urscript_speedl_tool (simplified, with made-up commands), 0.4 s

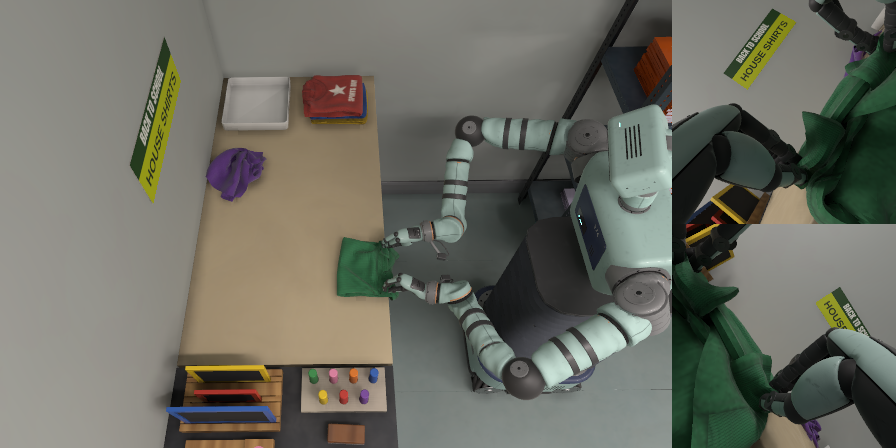R 132 1294 703, -70 71 4, -70 -68 -21, 1, tips 14 28 105, 16 42 105, 7 41 106. L 130 1291 561, -71 71 5, 66 68 -30, 1, tips 13 -30 106, 18 -43 106, 7 -43 106. Base. Camera 2129, -1 86 52, 100 1 0

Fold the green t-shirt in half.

right: speedl(in_tool([0.001, 0.004, 0.014, 0.00, 0.00, 0.00]), a=5)
right: rq_move(255)
right: set_thumb([0.000, 0.000, 0.000])
right: set_index([0.000, 0.000, 0.000])
right: set_middle([0.000, 0.000, 0.000])
left: speedl(in_tool([-0.003, -0.002, 0.009, 0.00, 0.00, 0.00]), a=5)
left: rq_move(255)
left: set_thumb([0.000, 0.000, 0.000])
left: set_index([0.000, 0.000, 0.000])
left: set_middle([0.000, 0.000, 0.000])
set_base([0.000, 0.000, 0.000])
